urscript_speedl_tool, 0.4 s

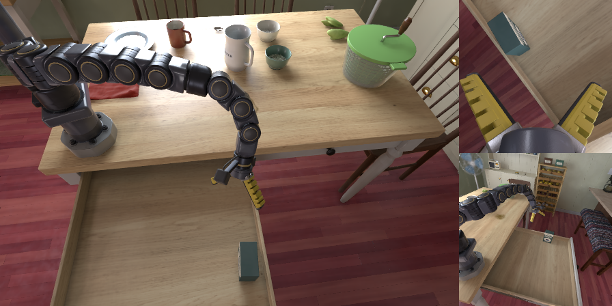R 20 551 235, -14 87 -48, -81 18 56, 88. Camera 804, 1 84 54, 100 -1 0

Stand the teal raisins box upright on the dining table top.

speedl(in_tool([0.005, -0.050, 0.097, 0.26, 0.40, -0.55]), a=5)
rq_move(0)
